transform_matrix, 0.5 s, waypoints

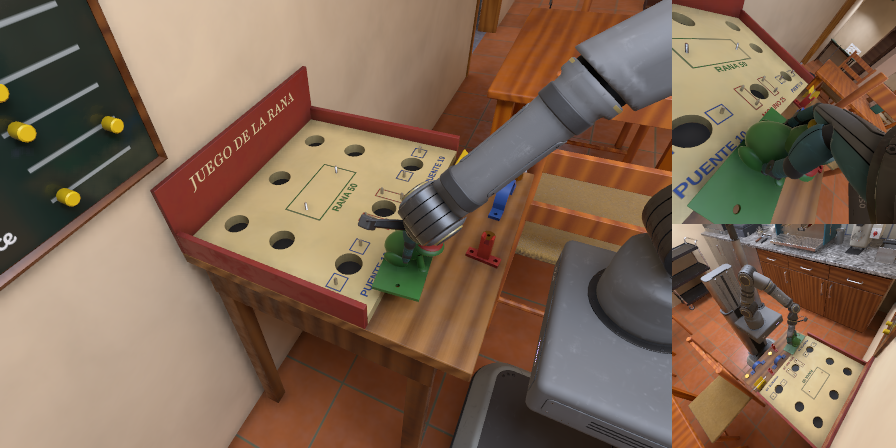R 407 35 90, 17 2 -99, 11 -99 0, 44, tips 12 10 105, 17 68 105, 3 64 106. Base. Camera 258 495 623, 38 -60 -70, -88 -47 -8
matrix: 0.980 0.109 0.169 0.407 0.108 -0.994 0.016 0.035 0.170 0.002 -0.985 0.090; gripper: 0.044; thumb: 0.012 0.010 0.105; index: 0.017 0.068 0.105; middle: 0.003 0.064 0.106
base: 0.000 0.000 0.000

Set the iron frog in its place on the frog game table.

matrix: 0.985 0.033 0.172 0.589 0.032 -0.999 0.005 -0.056 0.172 0.001 -0.985 0.102; gripper: 0.029; thumb: 0.015 0.042 0.096; index: 0.017 0.048 0.101; middle: 0.003 0.051 0.102
